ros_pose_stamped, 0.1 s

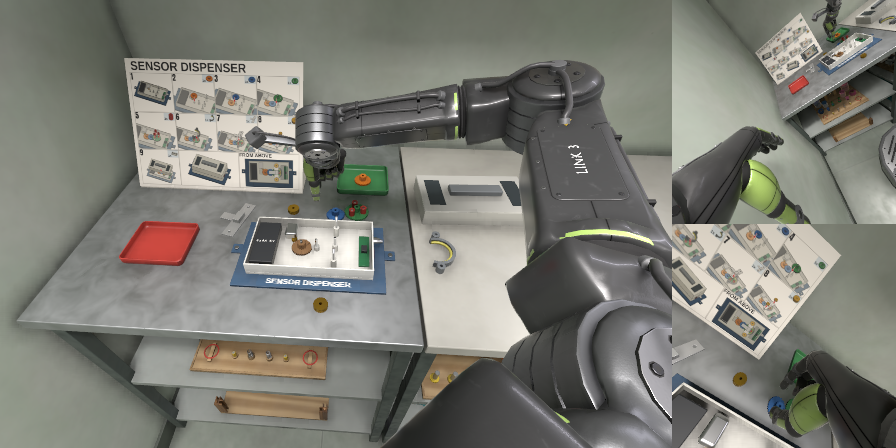R 549 -334 892, 2 1 -100, 77 -64 0, 15, tips 15 26 124, 15 68 126, 6 43 74, -10 40 66, -21 39 60. L 268 414 1075, 0 0 -100, -85 53 0, 96, tips 15 12 123, 21 -106 124, 4 -106 125, -13 -107 122, -28 -104 102. Base. Head -36 45. Camera 87 -47 1333, 57 -41 -71, -59 -81 0
right_pose: {position: {x: 0.5493, y: -0.3345, z: 0.8919}, orientation: {x: -0.905, y: -0.425, z: -0.010, w: 0.003}}
right_gripper: {position: 0.0148}
right_thumb: {thumb_x: 0.0149, thumb_y: 0.0257, thumb_z: 0.1245}
right_index: {index_x: 0.0150, index_y: 0.0677, index_z: 0.1258}
right_middle: {middle_x: 0.0058, middle_y: 0.0435, middle_z: 0.0742}
right_ring: {ring_x: -0.0096, ring_y: 0.0399, ring_z: 0.0662}
right_little: {little_x: -0.0211, little_y: 0.0392, little_z: 0.0598}
left_pose: {position: {x: 0.2679, y: 0.4143, z: 1.0751}, orientation: {x: 0.487, y: -0.874, z: -0.001, w: 0.001}}
left_gripper: {position: 0.0960}
left_thumb: {thumb_x: 0.0150, thumb_y: 0.0120, thumb_z: 0.1231}
left_index: {index_x: 0.0211, index_y: -0.1057, index_z: 0.1242}
left_middle: {middle_x: 0.0040, middle_y: -0.1062, middle_z: 0.1253}
left_ring: {ring_x: -0.0125, ring_y: -0.1069, ring_z: 0.1215}
left_little: {little_x: -0.0281, little_y: -0.1044, little_z: 0.1022}
base: {forward: 0.0000, left: 0.0000, turn_left: 0.000}
head: {pan: -0.628, tilt: 0.788}

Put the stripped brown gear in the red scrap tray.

right_pose: {position: {x: 0.5202, y: -0.2948, z: 0.9008}, orientation: {x: -0.905, y: -0.426, z: -0.008, w: 0.004}}
right_gripper: {position: 0.0150}
right_thumb: {thumb_x: 0.0151, thumb_y: 0.0261, thumb_z: 0.1242}
right_index: {index_x: 0.0147, index_y: 0.0682, index_z: 0.1258}
right_middle: {middle_x: 0.0057, middle_y: 0.0433, middle_z: 0.0741}
right_ring: {ring_x: -0.0097, ring_y: 0.0399, ring_z: 0.0664}
right_little: {little_x: -0.0206, little_y: 0.0393, little_z: 0.0599}
left_pose: {position: {x: 0.2677, y: 0.4144, z: 1.0749}, orientation: {x: 0.487, y: -0.874, z: 0.000, w: 0.001}}
head: {pan: -0.625, tilt: 0.788}
